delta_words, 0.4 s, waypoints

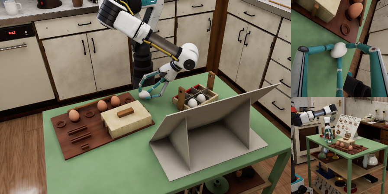R -25 709 967, -67 74 5, -31 -34 89, 38, tips 0 -24 199, 23 14 199, -22 13 199. Base. Camera 737, -2 60 80, 100 3 0

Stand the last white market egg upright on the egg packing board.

R left 1 up 18 near 1 tipright 1 close 15t500510498i485492496m513491496 B500500500
